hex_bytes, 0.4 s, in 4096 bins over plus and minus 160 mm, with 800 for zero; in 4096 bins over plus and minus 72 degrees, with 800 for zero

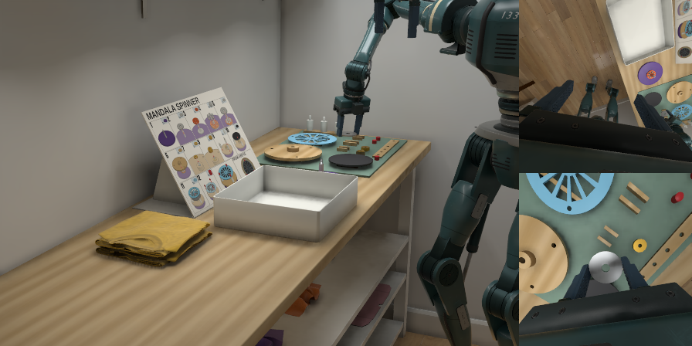R 294 582 2505, -8 98 17, 91 0 41, 55. L 327 189 1892, 0 100 0, -52 0 86, 110. Base. Camera 668, 0 28 96, 100 0 0

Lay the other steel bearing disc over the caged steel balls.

4914EE7118017F780F94B800800800800800800000800800800
